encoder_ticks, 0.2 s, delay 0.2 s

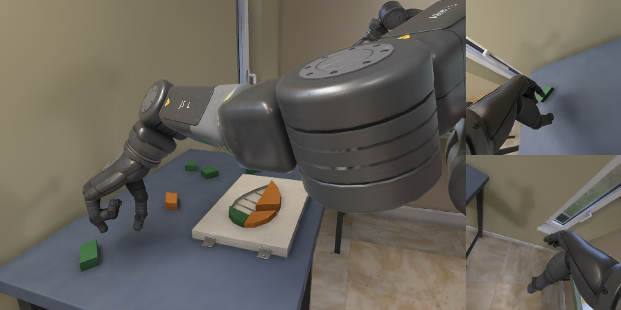R joints 121 110 -109 134 -112 74 -143, 313 -429 1069, 0 0 -100, 98 -17 0, 96, tips 15 -12 123, 21 106 124, 4 106 125, -13 107 122, -28 104 102. L joints 44 66 -55 98 38 -67 69, 497 439 917, 2 -1 -100, -84 -55 -1, 26, tips 15 -18 124, 15 -75 126, 7 -44 74, -10 -40 66, -22 -39 59. Torso joints 361. Camera 84 748 1201, 49 -81 -33, -86 -51 -3
3427,3295,806,3576,774,2889,418,96,15,-12,123,21,106,124,4,106,125,-13,107,122,-28,104,102,2554,2800,1425,3162,2475,1280,2835,26,15,-18,124,15,-75,126,7,-44,74,-10,-40,66,-22,-39,59,361

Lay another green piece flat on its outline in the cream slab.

3426,3295,806,3576,774,2889,418,96,15,-12,123,21,106,124,4,106,125,-13,107,122,-28,104,102,2596,2694,1432,2997,2401,1191,2933,26,15,-19,124,15,-75,126,7,-44,74,-10,-40,66,-21,-39,59,361
